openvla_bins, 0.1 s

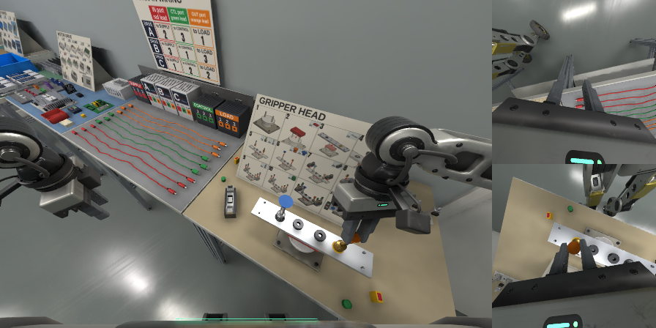R 225 149 340, 3 88 48, -100 6 -5, 22. L -350 105 397, 0 66 76, -54 -63 55, 34. Base. Head 0 49. Camera 1358, 0 -66 -75

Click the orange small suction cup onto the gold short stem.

128 129 129 128 128 128 0 128 128 128 128 128 128 79 128 128 128 128 128
